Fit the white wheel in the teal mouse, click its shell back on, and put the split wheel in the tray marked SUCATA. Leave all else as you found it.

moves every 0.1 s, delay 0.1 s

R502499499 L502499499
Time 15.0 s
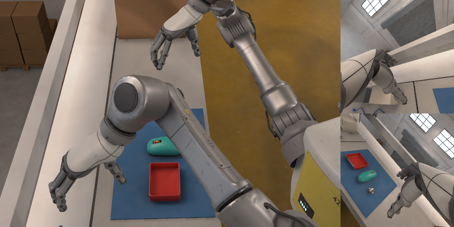C542 R504669492500600500408500461104t509490633i525612635m507613635r489613631e553681552 L459665379500600500592500539104t509510633i525388635m506387635r489387631e546651336

Li499500500m500502500
Li497500500m499521498r499511501
Li494500500m498547484r499545493
Li493500500m500558458r500563468
Lm501542454r501554444
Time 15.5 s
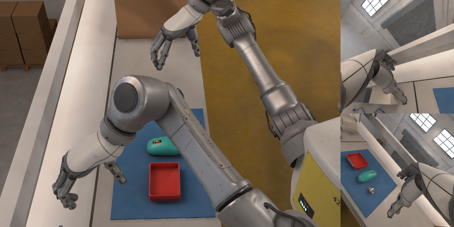C542 R504669492500600500408500461104t509490633i525612635m507613635r489613631e553681552 L459665379500600500592500539078t509510633i518387634m505445606r487444612e546651336

Lm502518467r502524450
Lr501505473
Lm500501493r500500492
Lm500500495r500500497
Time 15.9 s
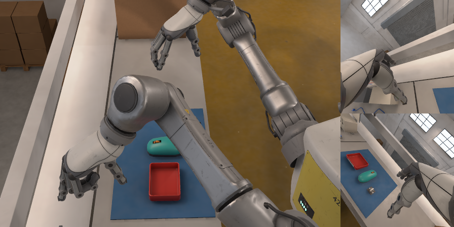C542 R504669492500600500408500461104t509490633i525612635m507613635r489613631e553681552 L459665379500600500592500539073t509510633i517389635m507453584r489457573e546651336

Ri499500500m500498500
Ri497500500m499479498r500489501
Ri494500500m498453484r499455493
Ri493500499m500442458r499437468
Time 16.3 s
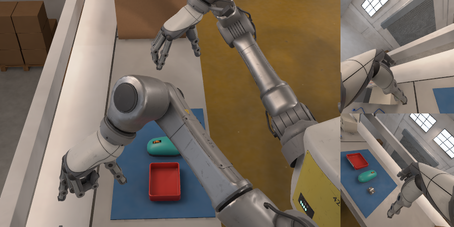C542 R504669492500600500408500461088t509490633i520612635m505576626r488582629e553681552 L459665379500600500592500539073t509510633i517389635m507453580r489457571e546651336

Rm501458454r500447443
Rm502482467r501476449
Rr501495476
Rm500499493r501499493
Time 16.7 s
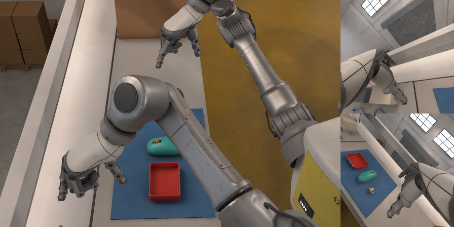C542 R504669492500600500408500461073t509490633i517612634m507547585r489543574e553681552 L459665379500600500592500539073t509510633i517389635m507453580r489457571e546651336

Rm500500495r501500497
hold
L502499500e505491503
Le513479505
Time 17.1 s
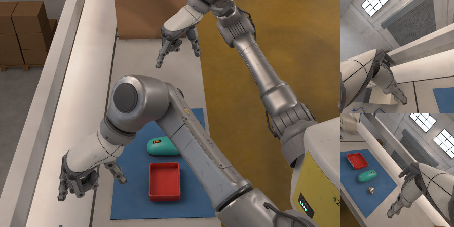C542 R504669492500600500408500461073t509490633i517612634m507547580r490543571e553681552 L459666380500600500592500539073t509510633i517389635m507453580r489457571e547650336

Le517474508
Le518475511
Le517476514
Le517477516
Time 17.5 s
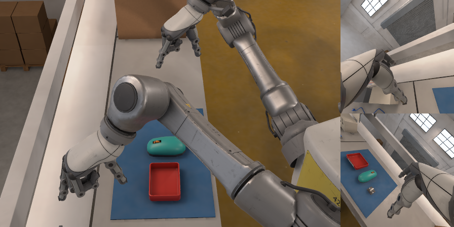C542 R504669492500600500408500461073t509490633i517612634m507547580r490543571e553681552 L459665380501600500592499539073t509510633i517389635m507453580r489457571e555638340

Le516479518
Le513483518
hold
hold
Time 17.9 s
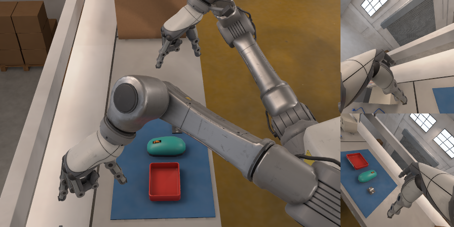C542 R504669492500600500408500461073t509490633i517612634m507547580r490543571e553681552 L460665380500600500592500539073t509510633i517389635m507453580r489457571e561631346

R501499499
hold
hold
hold
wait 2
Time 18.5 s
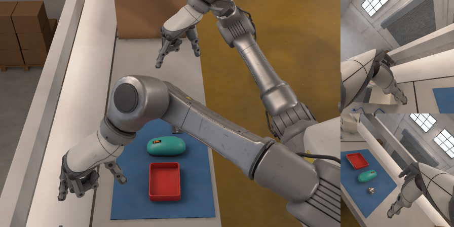C542 R504669492500600500408500461073t509490633i517612634m507547580r490543571e553681552 L460665380500600500592500539073t509510633i517389635m507453580r489457571e561631346

R499501497500501500500t501504501i500492502 L505501504499503501500t501496501i500502501
R496503495500502499500t501508501i499489502 L510503510498507502500t501492501i499506501
R494504494501502498500t502510500i500487501 L515505516496512503500t501490500i499509500
R492505493501503497500t502510500i500488500 L518506520495515504500t502490500i500510500e511492494
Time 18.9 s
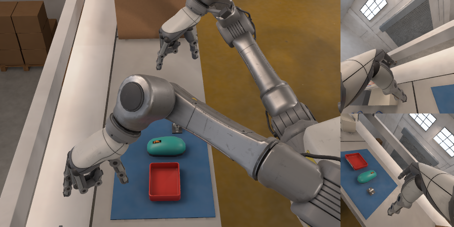C542 R502670490502600500407502463060t510498634i516601636m507547580r490543571e552680552 L462667384497600496596504529062t510502634i516396636m507453580r489457571e563629343

R489507491500504497500t502510500i500490500 L519508523495516505500t502490500i500510500e512492495
R487509490500504497500t502510500i500490500 L520508524494517505500t502490500i500510500e510493494
R485510489501504496500t502511500i500490500 L520508524494517504500t500497500i500503500e507495494
R484511487501505496500t502511500i500489500 L520508524495517504500t501487500i501512500m500500498r500500498e506496494
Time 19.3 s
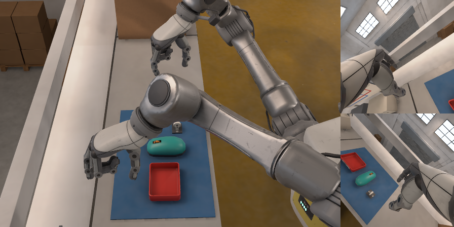C542 R495675486509600501405509470038t512512634i517586636m507547580r490543571e550677550 L471671395488598488599513501045t512492634i516407636m507453580r489457571e569626340

R484512487501505496500t502511500i500489500 L520509524495517504500t500499500i500501500m500499500r501500500e505497495
R484512487501505496500t502509500i500489500 L520508523495517504500t500499500i500501500r500500501e504498496
R484511487501506496500t501508500i499495500 L521508524495517504500t500502500i500497500m500500501
R483511487500506496500t501507500i499496499 L521508524495517504500
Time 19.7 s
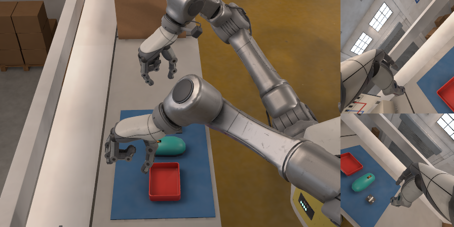C542 R488680480516599502404516478022t514523634i516575636m507547580r490543571e546672546 L478675406478596484595518475041t512488634i517410636m507453580r489457572e572624338

R483511487500505496500t499500500i500495499 L520509524494517504500
R484511488501505496500t500509498i502485497m500500498r500500498 L519509523494517504500
R485512488501505496500t500501500i500499500m500501500r499500500 L520509523495517504500e500500500
R485512487501505496500i500501500 L520508523495517505500
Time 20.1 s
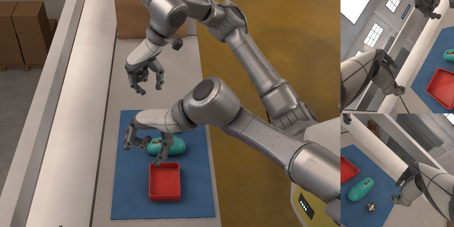C542 R481686475523597501404523485013t515528633i517568634m507547579r489543570e542668541 L485678416467593482584521451040t512488634i517410636m507453580r489457572e573623337

R487511486500505496500t500499501i499507501m500500501r500500501 L521508523495517505500
R489511486500505496500 L520509523495517504500
R492512486501505496500 L520509523495517504500
R494513486501505496500 L519509523494517504500
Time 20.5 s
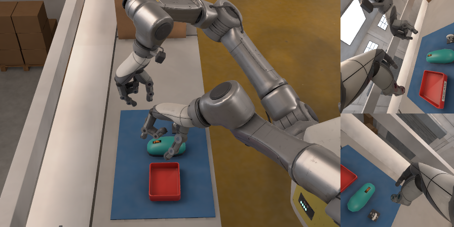C542 R476690470529596501405529492016t515528634i517572635m507547580r489543571e537664535 L492682425458589484570521432040t512488634i517410636m507453580r489457572e572624337

R496512486500504497500 L520508523494517504500e496502505
R498512486500504497500 L520508523495517504500e496502506
R501511486501504497500 L520508523495517504500
R503510486501504497500 L520508522494517504500
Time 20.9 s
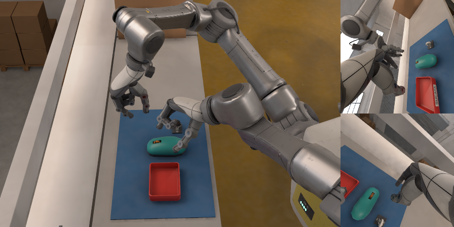C542 R475696464534594500406534498016t515528634i517572635m507547580r489543571e533662531 L499685435448585487550518415040t512488634i517410636m507453580r489457572e570625339

R504510486500503498500 L520509522494517504500
R505510487500503498500 L518510523495517505500
R506509488500503498500e497494493 L515513523495517505500
R506509488500502498500e499492493 L511518522494517504500
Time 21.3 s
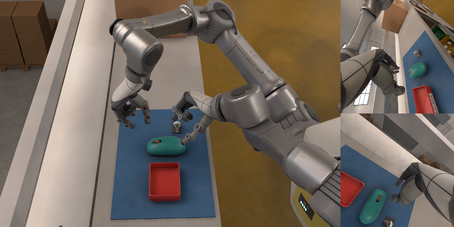C542 R477700459538593498407538502016t515528634i517572635m507547580r489543571e532660528 L506690446440580494526512404040t512488634i517410636m507453580r489457572e567627343

R506508489500502498500 L504523520495515503500
R506507490500502498500 L497528517496513503500
R505505492 L492526511498509502500
R504503494500501499500 L491520507499506501500
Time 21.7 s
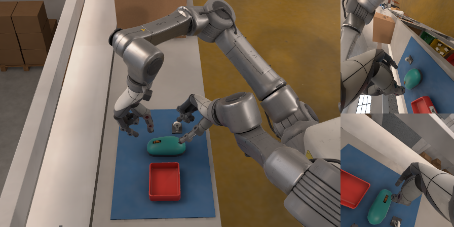C542 R479704455540592498409540505016t515528634i517572635m507547580r489543571e531658526 L505701454436577500507506400040t512488634i517410636m507453580r489457572e558634347

R503501496 L495510503
R503500498 L499503501500501501500
hold
L502499499
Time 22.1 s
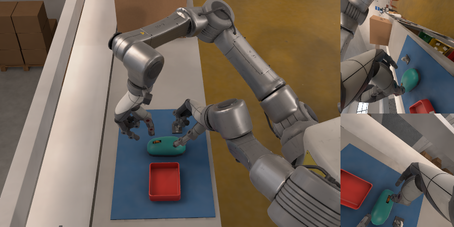C542 R479704454541591497409541505016t515528634i517572635m507547580r489543571e531658526 L503704455436576502504505400040t512488634i517410636m507453580r489457572e555637347

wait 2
L501499499
hold
R503498499 L502498499
L503498498
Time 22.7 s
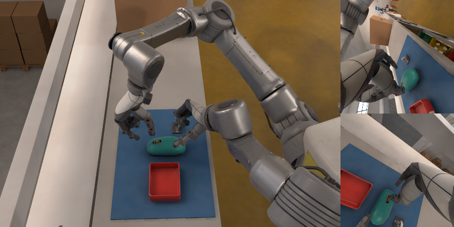C542 R479704454541591497409541505016t515528634i517572635m507547580r489543571e531658526 L503704454436577502504506400040t512488634i517410636m507453580r489457572e555637347

hold
R502498499
L501499500
hold
R504503500 L500502500
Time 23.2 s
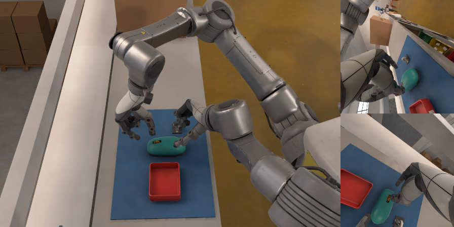C542 R479704454541591497409541505016t515528634i517572635m507547580r489543571e531658526 L503704454436577502504506400040t512488634i517410636m507453580r489457572e555637347

R508510500501500500500 L496509500
R509516500 L493515500e489512503
R506516500 L492518500e488514503
R503511500 L492518500e486517502
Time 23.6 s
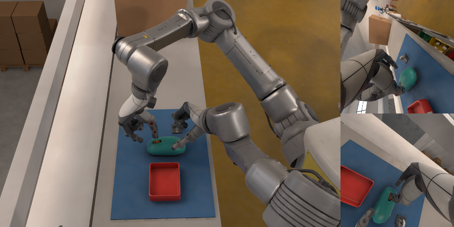C542 R482709454541591498409541506016t515528634i517572635m507547580r489543571e531660527 L501708454436576501504505400040t512488634i517410636m507453580r489457572e551641347

R502505499 L493516499e487518500
L496511499500500500500e490513500
L499506499
Rt501502500
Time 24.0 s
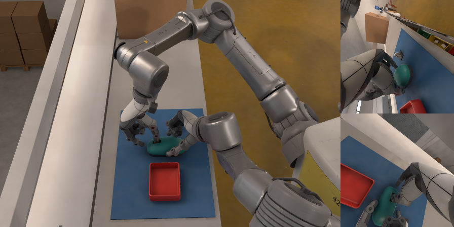C542 R482711454541591498409541506017t515527634i517572635m507547580r489543571e531660527 L498714455436577501504505400040t512488634i517410636m507453580r489457572e547646347

hold
Rt501503500
Lt500498500i499502500
Lt501496500i500504500
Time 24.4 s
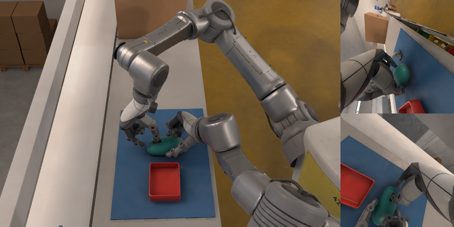C542 R482711454541591498409541506016t515527634i517572635m507547580r489543571e531660527 L498715454436577501504505400040t512488634i517410636m507453580r489457572e547647347

hold
Rt501503500 Lt500502500i500504500
Li500505500
Li500505500
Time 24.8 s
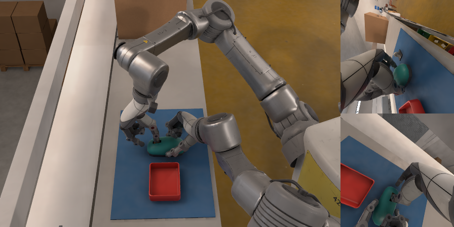C542 R482711454541591498409541506016t515527635i517572635m507547580r489543571e531660527 L498715454436577501504505400037t512487634i516415636m507453580r489457572e547646347

Rt501504499 Lt500502500i500506500
Lt500499500i500503500
Lt501489499i501512498m500500498r500500498
Lt501477497i502522494m500500496r500500497
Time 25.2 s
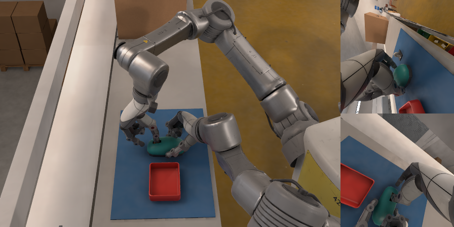C542 R482711454541591498409541506016t515528634i517572635m507547580r489543571e531660527 L498715455436577501504505400035t512487634i516419636m507453580r489457571e547646347

Lt502469494i504532490r500500497
Lt502470494i504530491m500500497r500500497
R501501500 Lt502467493i504531490m500500497r500500497
R501503500 Lt502468493m500500497r500500497
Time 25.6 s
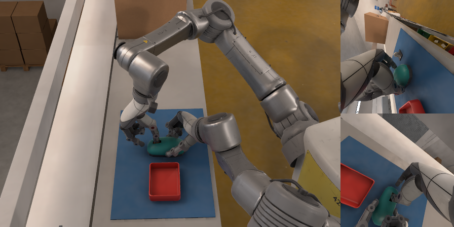C542 R482711454541591498409541506016t515528634i517572635m507547580r489543571e531660527 L498715454436577501504505400033t513485634i517420635m507453575r489457567e547646347

R501505500 Lt502468493i503532490m500500497r500499497
R502505500t501505500 L501498499t502468493m500500497r500499497
R502505500 L501497499t503468493m500500497r500499497
R502506500t501507500 L501495499t502468493m500500497r500499497
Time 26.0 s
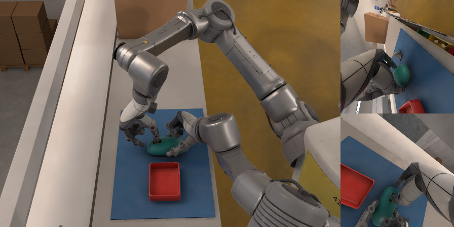C542 R482711454541591498409541505017t515526634i517572635m507547580r489543571e531660527 L498715454436577501504505400033t513485634i516420635m507453571r489455563e547646347

Rt501507499 L501494499t502468493m500499497
L501494499t502468493r500499498
Rt502508499 L501493500t502468493m500499498r500499499
Rt502509499 Lt502468493r500499499
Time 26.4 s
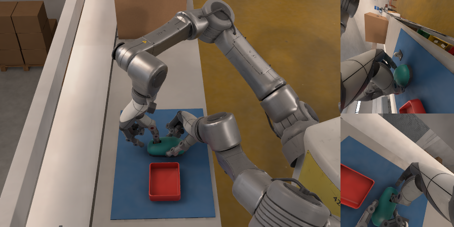C542 R482711454542591498409542505018t514526634i517572635m507547580r489543571e531660527 L498714454436577501504505400033t513485634i516421635m507452568r489454561e548646347

R503504500 Lt502468493
R503501500 L502494499t502467493
R503495500 L502493499t502467493
R502487501t501507499 L503492499t502468493
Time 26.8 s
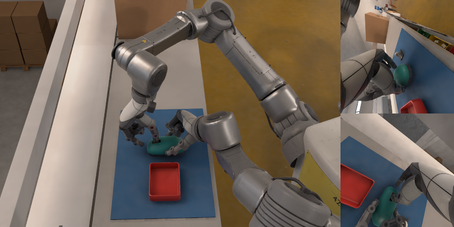C542 R482710454542591498409542505014t515529634i517572635m507547580r489543571e531659527 L497713454436577501504505400033t513486634i516421635m507452567r489454560e549645347

R501479503 L503491499t502468493
R498474506 L503488500t502468493
R495475509t500497500 L502486500t502467493i505531491
R493478512t499494501 L502485499t502467493
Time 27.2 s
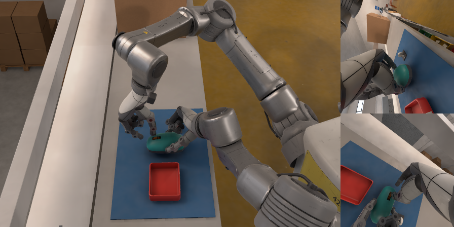C542 R481702456541591498409541506009t516535633i517572635m507547580r489543571e532658527 L498709455436577501504505400033t513486634i516421635m507452567r489454560e552641348

R494484512t499494501 L501486499t502468493
R495489509 L501489499t502468493
R497493506 L502492499t502468493
R499496503 Lt502468493
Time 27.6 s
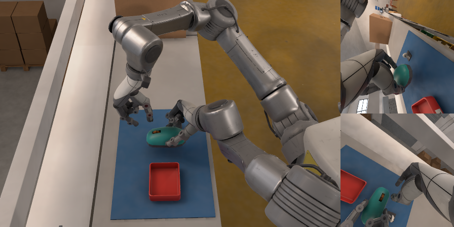C542 R478696461541591498409541506015t515529634i517572635m507547580r489543571e533658527 L498704454436577501504505400033t513486634i517421635m507452567r489454560e555637348

R501498501 Lt502468493
L501499500t502468493
Lt502468493
Lt502468493
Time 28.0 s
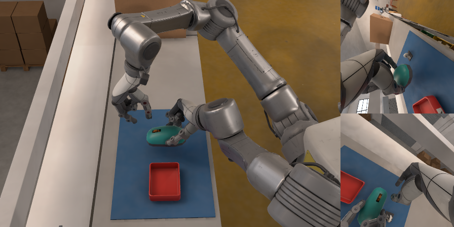C542 R477696461541591498409541506015t515529634i517572635m507547580r489543571e533658527 L498703454436577501504505400033t513486634i517421635m507452567r489454560e555637348

Lt502468493
Lt502468493
L502499499t502468493
R503504495500501500500 L502505499t502468493
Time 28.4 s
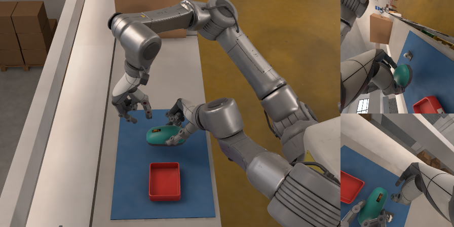C542 R477696461541591498409541506015t515529634i517572635m507547580r489543571e533658527 L498703454436577501504505400033t513486634i517421635m507452567r489454560e555637348

R506510491e496504499 L502512499500500501500t502468493
R508515487500502500500 L502517499500500502500t502468493
R508516486 L502519500t502468493
R508514488500502501500 L502518500501500502500t502468493
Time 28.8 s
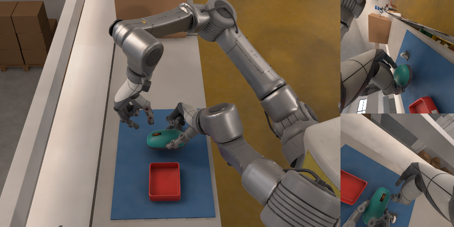C542 R479701457541591497409541508015t515529634i517572635m507547580r489543571e532658527 L498709454435576501504505400033t513486634i517421635m507452567r489454560e550643347

R507512490 L502514499t502468493
R505507494 L503509499t503468493
R502502497 Lt503468493
Lt503468493
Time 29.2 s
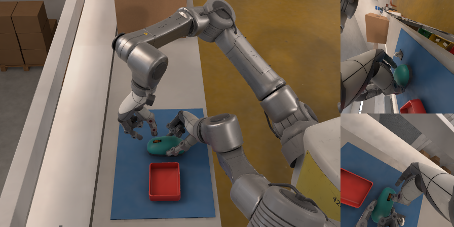C542 R481705454540592497409540509015t515529634i517572635m507547580r489543571e531658526 L498714454434575502504506400033t513486634i517421635m507452567r489454560e546648346

R502499499 L501499499t503468493
Lt503468493
L501499499t503468493
Lt503468493
R502501500 Lt503468493
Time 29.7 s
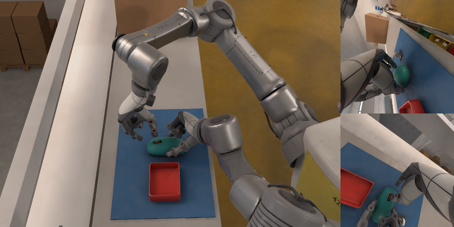C542 R481705454540592497409540509015t515529634i517572635m507547580r489543571e531658526 L498714454434575502504506400033t513486634i517421635m507452567r489454560e546649346

R504506500 Lt503468493
R505510499500500499500 Lt503468493
R505511499 Lt503468493
R503510499 Lt503468493
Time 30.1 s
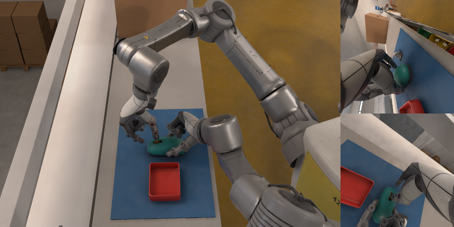C542 R482710454541591497409541509015t515529634i517572635m507547580r489543571e531659527 L498714454434575502504506400033t513486634i517421635m507452567r489454560e546649346

R502509500 Lt503468493
R502507500 Lt503468493
Lt503468493
R502504500 Lt503468493
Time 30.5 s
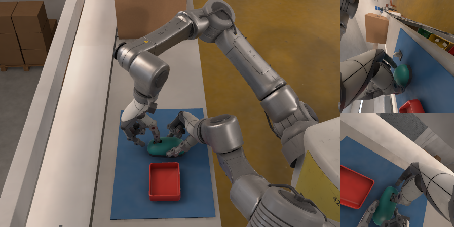C542 R482711454541591496409541509017t515527634i517572635m507547580r489543571e531660527 L498714454434575502504506400033t513485634i518420635m507452567r489454560e546649346

Lt503468493
R502504500 Lt503468493
R502504500500500501500t501503500 Lt504468493
Lt504468493
Rt501504500 Lt504468493
R502505500 L501497500t504468493
Rt501505499 L501496500t504468493
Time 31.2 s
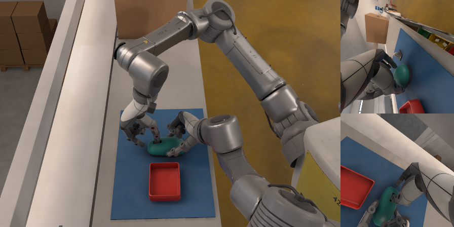C542 R482711454542591496410542508018t514526635i517572635m507547580r489543571e531660527 L498714454434575502504506400033t513486634i518421635m507452567r489454560e546648346

R503506500t501506499 L501495499t504468493
L501493499t504468493
R503506500t501507499 L501492500t504468493
L502492500t504468493
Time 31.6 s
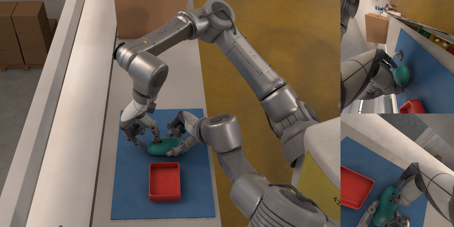C542 R482711454542591496410542508018t515526634i517572635m507547580r489543571e531660527 L498714454434575502504506400033t513486634i518421636m507452567r489454560e547648346

R503507500t501508500 L502493500t504467493
L502493500t504467492
Lt504467492
Rt502509499 Lt505467492
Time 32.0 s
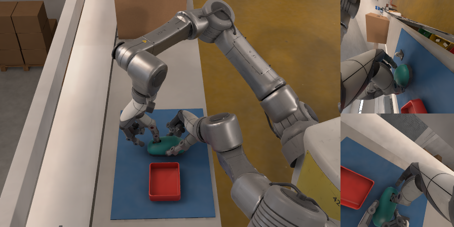C542 R482711454542590496410543508017t515526635i517572635m507547580r489543571e531659527 L498713454434575502504506400033t513486634i518421636m507452567r489454560e547648346

Lt505467492
L503494499t505467493
Rt502509499
Lt502468493i502532490
Lt502468493
R503510500500501500500t502510499 Lt502468493
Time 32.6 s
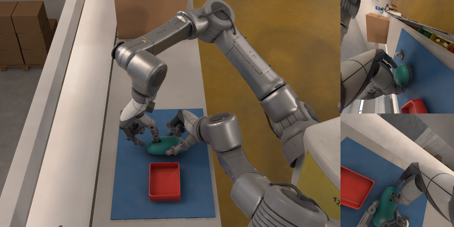C542 R482711454543590496410543508016t515527634i517572635m507547580r489543571e531659527 L498713454434575502504506400033t513486634i518421636m507452567r489454560e547648346

R503510500500501498500 Lt503468493
R503510500500500497500 L502496499t503468493
R503510500501500496500t502510498 Lt503468493
R503510500501500495500 L503497499t503468493
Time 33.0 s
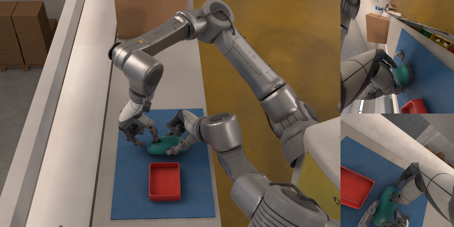C542 R482711454549587496413549508016t515527635i517572635m507547580r489543571e529659525 L498713454434575502504506400033t513486634i517421636m507452567r489454560e547648346

R502510500500500495500t502511498 Lt503468493
R502509500500500495500 L502497500t502468493
R502509500501500496500 L502497500t502468493
R502508500501500497500 L502498499t502468493i503531490
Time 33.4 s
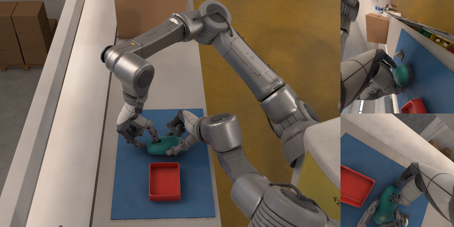C542 R482712454557582496419557508017t514526634i517572635m507547580r489543571e527659523 L498713455434575502504506400033t513486634i517421636m507452567r489454560e547648346

R503507500500500498500t502513498 Lt502468493
Lt502468493
Lt502468493
Rt503514498 Lt502468493
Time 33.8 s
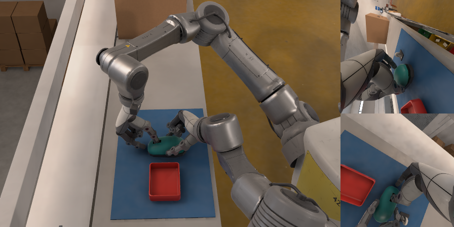C542 R482713454560580496421560508017t514526635i517572635m507547580r489543571e527659522 L498713454434575502504506400033t513486634i517421636m507452567r489454560e547648346

Lt502468493
Rt503515497 Lt502468493
Lt502468493
Lt502468493
